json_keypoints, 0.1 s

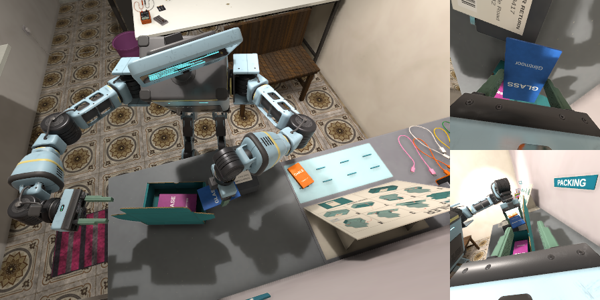R 648 -178 257, -4 99 -11, 100 4 0, 50. L 549 142 122, 9 -18 -98, 93 37 1, 82. Base. Camera 788 196 862, -49 -4 -87, -2 100 -4
{"right": {"points": [652.0, -297.6, 270.1, 612.5, -179.7, 257.2, 682.9, -177.1, 257.1]}, "left": {"points": [538.7, 163.5, 239.8, 596.2, 160.6, 122.9, 502.0, 122.5, 121.6]}, "base": [0.0, 0.0, 0.000]}

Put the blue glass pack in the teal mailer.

{"right": {"points": [651.9, -297.5, 269.9, 612.4, -179.5, 257.0, 682.8, -177.0, 256.9]}, "left": {"points": [545.5, 111.6, 235.6, 601.9, 101.3, 119.1, 506.5, 74.9, 117.3]}, "base": [0.0, -0.2, 0.000]}
